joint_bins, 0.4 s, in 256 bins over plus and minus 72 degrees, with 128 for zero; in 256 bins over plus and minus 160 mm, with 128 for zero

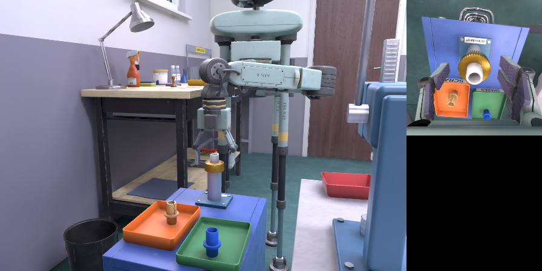R joints -37 93 84 101 86 95 122, 718 -122 123, 0 0 -100, 12 99 0, 84. Torso joints 517. Camera 1540 -42 363, -97 -13 -20, -13 99 -1

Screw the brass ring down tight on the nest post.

121 135 115 140 124 131 122 181 131
